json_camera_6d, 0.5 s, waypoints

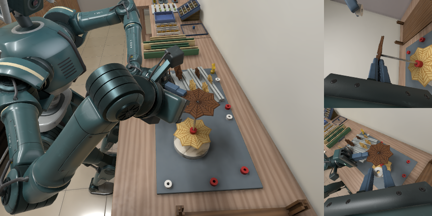R 34 -12 426, 46 4 89, 80 42 -43, 23. L 64 -44 571, 78 43 -45, 4 69 73, 4. Base. Camera 635, -4 -68 -73
{"right": {"position": [0.034, -0.012, 0.426], "rotation": [0.389, -0.907, -0.160, 0.799, 0.418, -0.432], "gripper": 0.023}, "left": {"position": [0.064, -0.044, 0.571], "rotation": [-0.621, 0.585, -0.522, 0.035, 0.686, 0.727], "gripper": 0.004}, "base": [0.000, 0.000, 0.000]}

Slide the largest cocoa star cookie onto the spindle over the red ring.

{"right": {"position": [0.034, -0.012, 0.426], "rotation": [0.389, -0.907, -0.160, 0.799, 0.418, -0.432], "gripper": 0.021}, "left": {"position": [0.068, 0.006, 0.625], "rotation": [-0.621, 0.585, -0.522, 0.035, 0.686, 0.727], "gripper": 0.007}, "base": [0.000, 0.000, 0.000]}
